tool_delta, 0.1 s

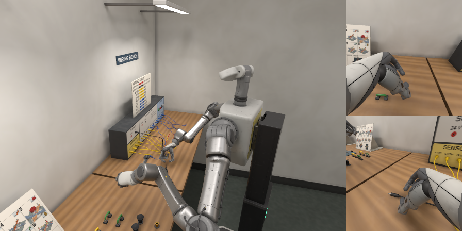R -23 896 1330, 4 80 -60, -100 0 -6, 12, tips 16 31 122, 18 71 124, 7 47 80, -11 43 71. L -221 749 929, -5 80 60, 100 0 8, 12, tips 17 -31 122, 18 -71 123, 7 -46 80, -11 -43 71. Base. Camera 932, 1 37 93, 100 -2 0

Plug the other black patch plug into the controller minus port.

R502501503t500501500i500500500m499500500r500501499 L500500500500500500499t500500500i500501500m500500500r500500499 B500500500
